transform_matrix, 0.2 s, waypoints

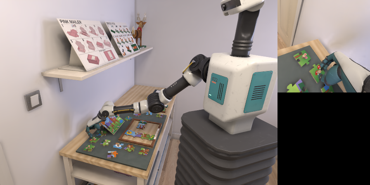R 535 -526 56, 0 0 -100, 97 -26 0, 21, tips 15 29 124, 24 65 126, 6 65 125, -10 40 66, -22 39 59. Base. Camera 573 501 742, -30 -88 -36, -95 32 1
matrix: 0.256 0.967 -0.002 0.535 0.967 -0.256 -0.004 -0.526 -0.005 -0.001 -1.000 0.056; gripper: 0.021; thumb: 0.015 0.029 0.124; index: 0.024 0.065 0.126; middle: 0.006 0.065 0.125; ring: -0.010 0.040 0.066; little: -0.022 0.039 0.059
base: 0.000 0.000 0.000

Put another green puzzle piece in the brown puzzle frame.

matrix: 0.256 0.967 -0.002 0.534 0.967 -0.256 -0.004 -0.526 -0.005 -0.001 -1.000 0.048; gripper: 0.013; thumb: 0.015 0.033 0.124; index: 0.024 0.059 0.126; middle: 0.006 0.061 0.125; little: -0.021 0.039 0.059
